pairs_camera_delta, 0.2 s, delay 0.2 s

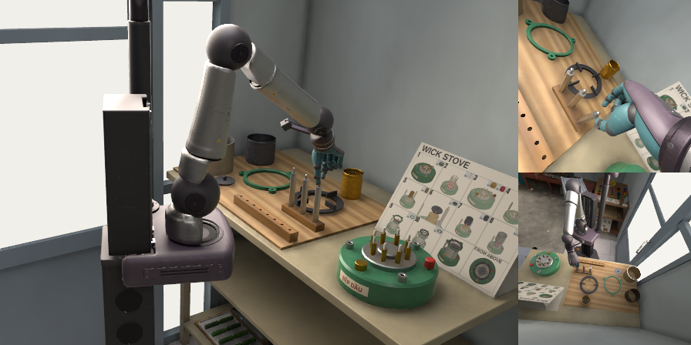R 178 14 1623, -5 92 40, 43 -34 84, 15, tips 15 25 125, 15 68 125, 6 44 74, -10 40 66, -21 39 60. Base. Camera 776, 6 -93 -37

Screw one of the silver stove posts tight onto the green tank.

position x=-3 y=+25 z=+10 rotation rx=+0.0 ry=+0.2 rz=-0.5 grip=-1 thumb thumb_x=+0 thumb_y=+0 thumb_z=+0 index index_x=+0 index_y=+0 index_z=+0 middle middle_x=+0 middle_y=+0 middle_z=+0 ring ring_x=+0 ring_y=+0 ring_z=+0 little little_x=+0 little_y=+0 little_z=-1 | base forward=+0 left=+0 turn_left=+0.0
